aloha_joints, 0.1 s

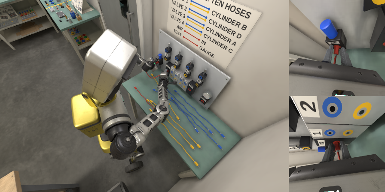R joints 60 -21 -102 37 124 14 -155, 532 297 117, 58 78 -23, 10 -34 -93, 25. L joints 83 65 -119 109 11 -72 -104, 499 424 123, 66 53 -53, 19 -81 -56, 25. Torso joints 465. Base. Camera 110 -379 986, 16 51 -84, 93 -37 -5
[1.441, 1.136, -2.069, 1.899, 0.187, -1.254, -1.821, 0.22, 1.043, -0.371, -1.783, 0.643, 2.163, 0.243, -2.697, 0.22, 0.465, 0.000, 0.000, 0.000]

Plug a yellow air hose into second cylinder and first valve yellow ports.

[1.443, 1.143, -2.070, 1.928, 0.181, -1.280, -1.817, 0.27, 1.073, -0.319, -1.816, 0.732, 2.229, 0.253, -2.721, 0.27, 0.465, 0.000, 0.000, 0.000]
